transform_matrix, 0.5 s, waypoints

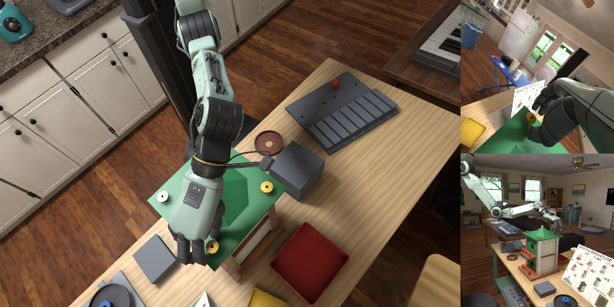R 571 -546 348, 5 -26 -96, 17 -95 26, 36, tips 19 29 149, 30 84 150, 8 83 150, -13 48 79. Base. Camera 770 -559 915, -43 31 -85, 78 60 -18
matrix: 0.984 0.174 0.046 0.571 0.180 -0.949 -0.259 -0.546 -0.001 0.263 -0.965 0.348; gripper: 0.036; thumb: 0.019 0.029 0.149; index: 0.030 0.084 0.150; middle: 0.008 0.083 0.150; ring: -0.013 0.048 0.079
base: 0.000 0.000 0.000

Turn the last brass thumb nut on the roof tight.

matrix: 0.984 0.174 0.048 0.584 0.180 -0.951 -0.251 -0.551 0.002 0.256 -0.967 0.348; thumb: 0.020 0.028 0.149; index: 0.031 0.084 0.150; ring: -0.013 0.049 0.079
